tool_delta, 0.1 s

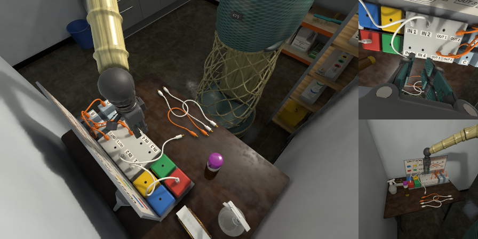R -170 572 304, 0 100 0, -61 0 79, 27. Base. Camera 801, -3 86 51, 100 4 0

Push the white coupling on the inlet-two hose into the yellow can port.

R458493528501477512500 B500500500
